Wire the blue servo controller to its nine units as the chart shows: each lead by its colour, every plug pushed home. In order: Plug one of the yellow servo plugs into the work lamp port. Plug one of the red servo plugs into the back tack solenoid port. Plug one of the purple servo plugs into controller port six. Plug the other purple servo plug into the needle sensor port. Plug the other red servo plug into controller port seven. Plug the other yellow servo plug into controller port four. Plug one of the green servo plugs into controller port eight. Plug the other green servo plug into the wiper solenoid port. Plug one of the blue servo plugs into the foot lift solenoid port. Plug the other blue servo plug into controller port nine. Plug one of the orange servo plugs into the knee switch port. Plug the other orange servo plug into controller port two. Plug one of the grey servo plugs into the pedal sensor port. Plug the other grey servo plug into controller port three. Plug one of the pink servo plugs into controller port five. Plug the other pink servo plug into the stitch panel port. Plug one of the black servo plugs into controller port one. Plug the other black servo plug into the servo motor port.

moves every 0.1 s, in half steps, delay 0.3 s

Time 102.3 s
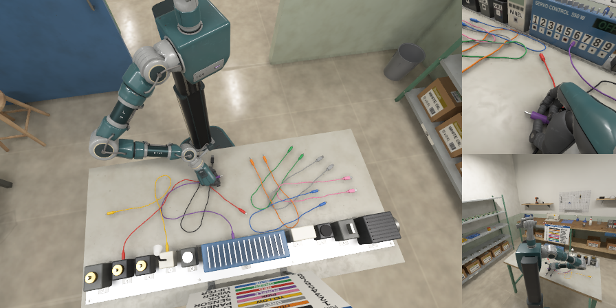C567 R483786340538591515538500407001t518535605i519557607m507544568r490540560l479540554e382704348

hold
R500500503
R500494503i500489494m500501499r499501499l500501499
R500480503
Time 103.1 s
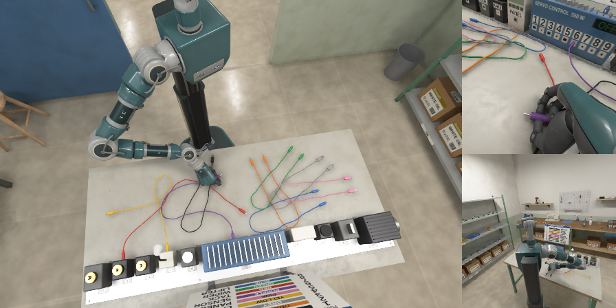C567 R483784340538591516538500407001t517535606i522556608m507545562r490542556l478542551e382703348

R470448450500550500500t501506497i501492496
R469456445500552500500t501508496i502491495
R467462445500554500500t501509496
R467464445500554500500t501510495i502490494
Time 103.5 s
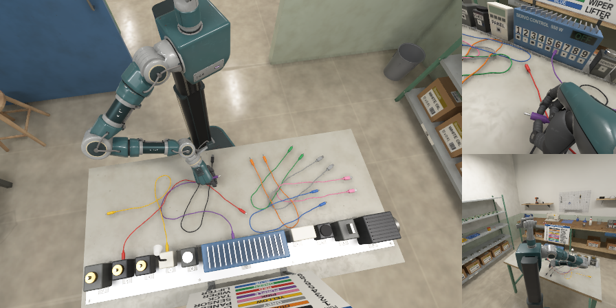C567 R480772335540591508521500402002t518534606i519557608m507545562r490543556l478542551e379698347

R469466445500556500500t501511495i501489493
R469474445500556500500e517510492
R469486445498554501500e521516492
R469498445498554501500t502509496i500491495e525522494
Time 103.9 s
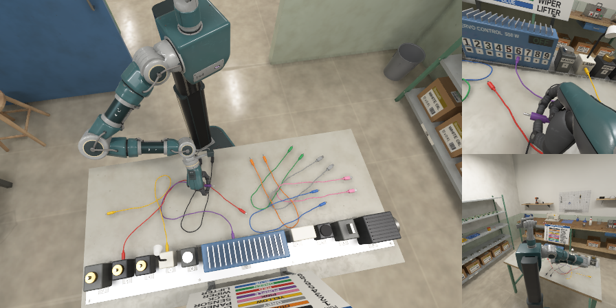C567 R473764322540591493482500402001t517534606i520556608m507545562r490543556l478542551e379697346

R469510445500554500500t502510495i500490494
R471518444500554500500i500491495
R469526445500554500500t501506497i501494497
R469530445498556501500
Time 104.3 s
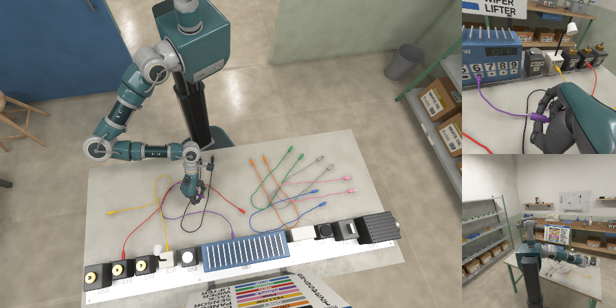C567 R466761310534591478446500416001t517534606i520556608m507545562r490543556l478542551e383701345

R468530444498556501500t500505498i501495497
R472528446501552502500t501506497i501493496e544528492
R473522450500548500500t501507497i501492496
R478520454500542500500t501508496i502491495
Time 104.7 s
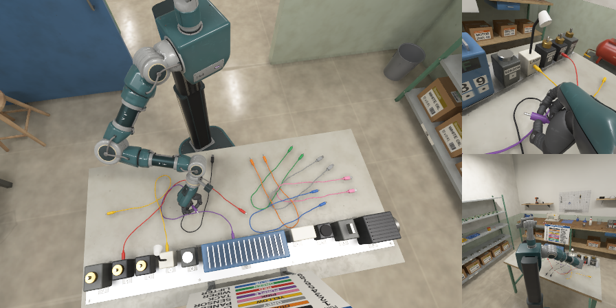C567 R459766297523591466418500443002t517534606i519556608m507545562r490543556l478542551e390708345

R483524458500532500500t500505498i500494497
R491524462498520501500i500495497
R499522471t500506497i500494496
R502514483500502500500t501507497i502492496
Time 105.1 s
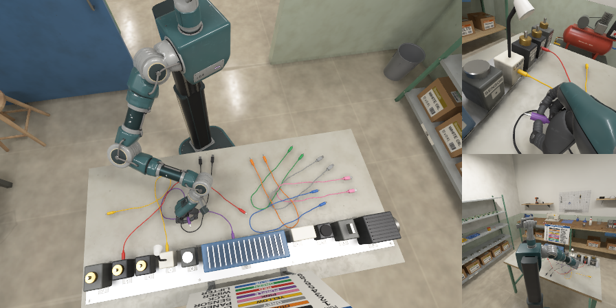C567 R453771285510591461403500475001t517534606i519556608m507545562r490543556l478542551e400714344

R501506494500500500500t501505498i501494497
hold
hold
hold
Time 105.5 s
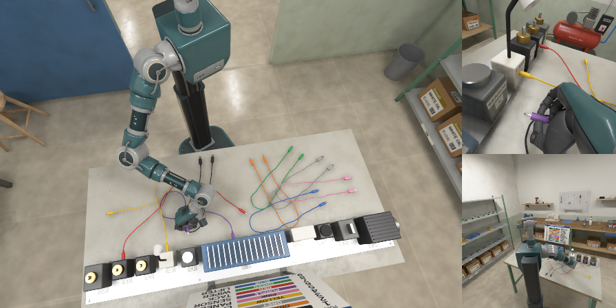C567 R452776279506591460401500484002t517534606i519557608m507545562r490543556l478542551e405716343

R504498495500502500500
R505496486500504500500
R505496479500506500500
R503496478500506500500
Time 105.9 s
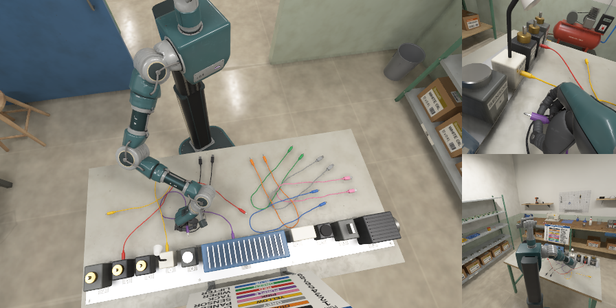C567 R452776278506591460401500484002t517534606i518556608m507545562r490543556l478542551e405716343

R504496475500508500500
R504496475501508502500
R505498474
R505498476500502500500
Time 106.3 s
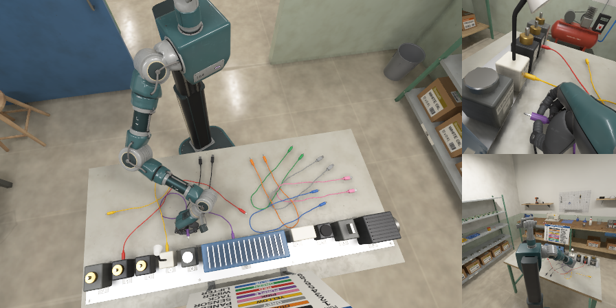C567 R453776274505591460401500488002t517534606i518556608m507545562r490543556l478542551e409716341

R502498483
R503498490
R502498493
R504496495e506492491
